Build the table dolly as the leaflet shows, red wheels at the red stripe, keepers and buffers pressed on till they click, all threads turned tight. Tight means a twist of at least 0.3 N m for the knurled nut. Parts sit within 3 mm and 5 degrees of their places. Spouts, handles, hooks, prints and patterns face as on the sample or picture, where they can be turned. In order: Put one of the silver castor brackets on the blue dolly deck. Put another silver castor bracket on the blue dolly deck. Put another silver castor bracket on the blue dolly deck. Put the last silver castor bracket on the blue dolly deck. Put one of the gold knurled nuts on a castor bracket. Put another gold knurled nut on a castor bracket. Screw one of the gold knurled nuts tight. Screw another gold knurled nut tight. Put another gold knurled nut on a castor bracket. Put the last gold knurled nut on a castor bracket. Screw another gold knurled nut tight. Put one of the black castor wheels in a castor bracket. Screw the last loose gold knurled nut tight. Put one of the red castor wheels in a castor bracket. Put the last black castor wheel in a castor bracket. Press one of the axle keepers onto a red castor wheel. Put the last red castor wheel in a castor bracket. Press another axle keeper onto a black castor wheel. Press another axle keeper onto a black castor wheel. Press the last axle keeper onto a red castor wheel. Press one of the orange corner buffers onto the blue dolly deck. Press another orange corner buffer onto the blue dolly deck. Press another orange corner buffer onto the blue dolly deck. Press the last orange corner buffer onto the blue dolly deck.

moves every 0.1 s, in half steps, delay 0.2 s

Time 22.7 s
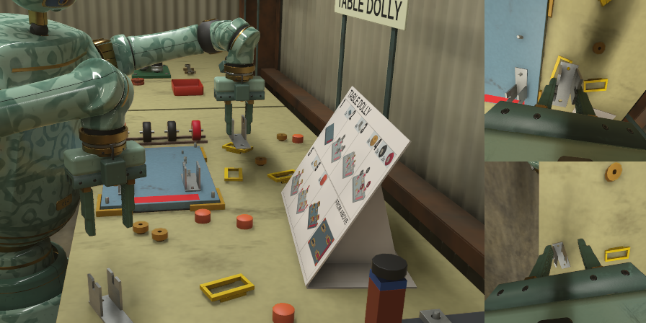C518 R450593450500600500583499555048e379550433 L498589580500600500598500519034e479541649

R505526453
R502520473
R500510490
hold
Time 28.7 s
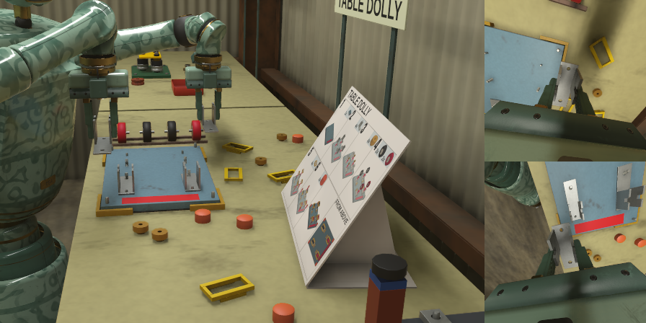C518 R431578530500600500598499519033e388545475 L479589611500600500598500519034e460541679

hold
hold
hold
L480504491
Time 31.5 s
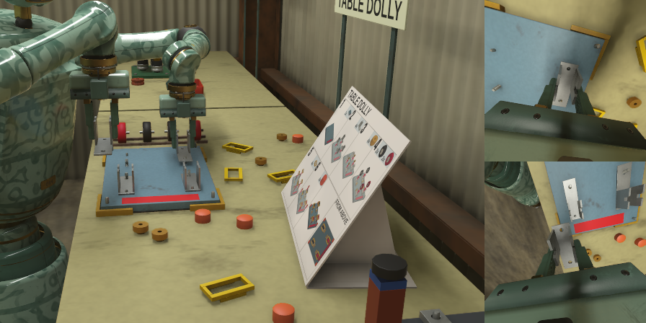C518 R431578530501600500598499519033e388544475 L464605601500600500598500518034e463549673

hold
hold
hold
L498500500500500500511
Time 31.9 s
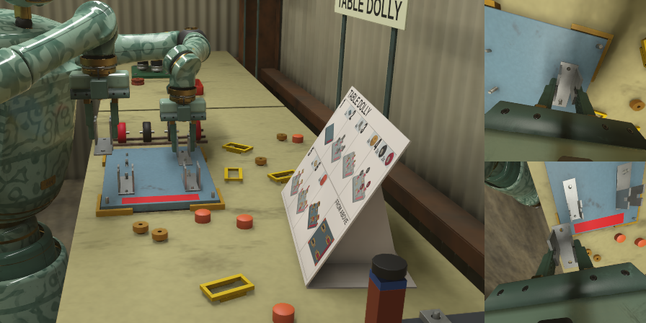C518 R431578530501600500598499519033e388544475 L464607601500600500598500518034e463550673

hold
hold
L500498502
R498502516 L500484502
R499508545 L498458500
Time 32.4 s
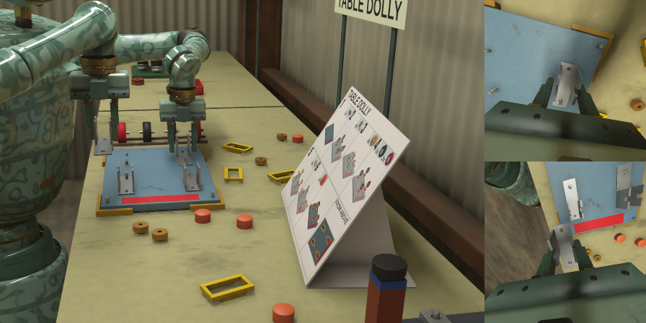C518 R431578530501600500598499519033e388545475 L463607601500600500598500518045e463550673

R499516571 L502432502
R498522591 L507410507
R497524602 L525414518
R495524604 L554440536
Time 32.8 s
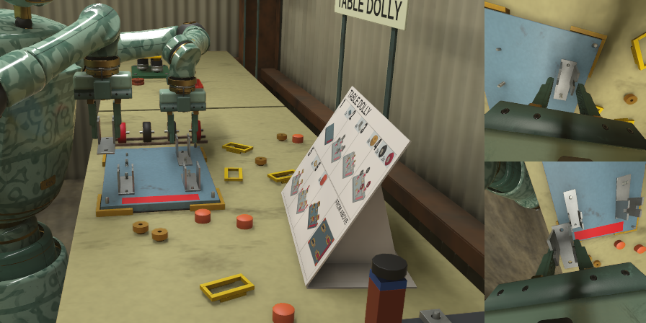C518 R431582545500600500598500519033e399547482 L464594601500600499598500518045e462541673

R498528606e568530577 L576478545
R500528605e563532584 L588514545
R497530604 L594534532
R497532600 L595542514
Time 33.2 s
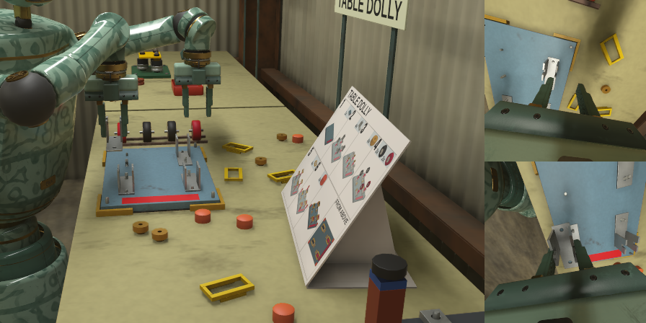C518 R430588568500600500598500519033e414552499 L480588610499600499598501518045e460540679

R498532591 L596544490
R498532581 L592544468
R497530561 L581542460
R498528541e510528537 L567542460
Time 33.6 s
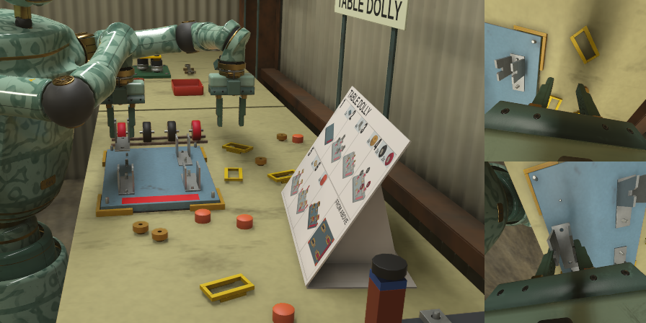C518 R429595588500600500598500519033e422557517 L501597610499600500598501518045e464548670

R499522522 L548542469
L529540479
L515530490
hold
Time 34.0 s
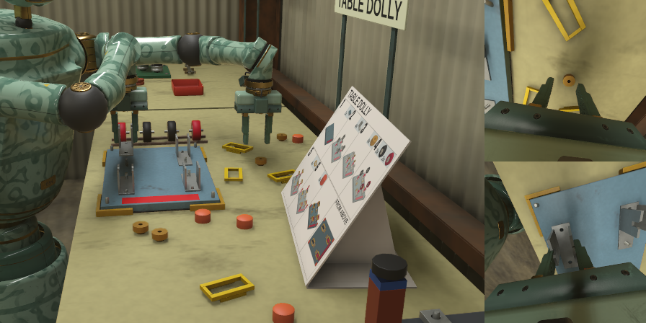C518 R429600594500600501598500519033e423561523 L512606604499600500598501518045e465554658

hold
R498498500
hold
hold
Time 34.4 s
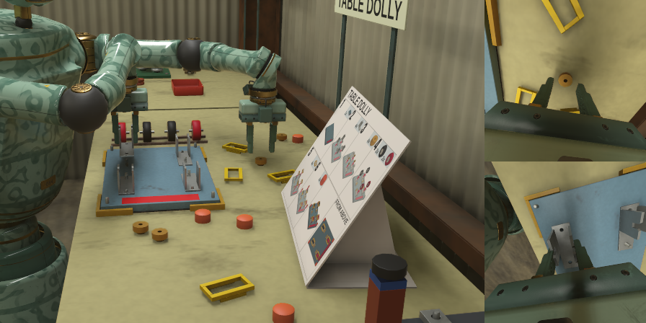C518 R429600594500600501598500519033e423561523 L513608603500600500598500518045e465555657

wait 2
R498504500 L500514500
R498512500 L500530500
R498514500 L500530500
R498512500 L498520500
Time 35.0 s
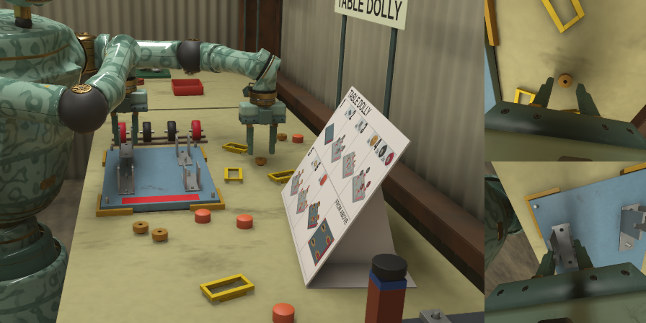C518 R428602594500600501598500519033e423562523 L513612603500600500598500519045e465557657

R498510500 L498512500
R498510500 L498508500
R498512500
R498510500
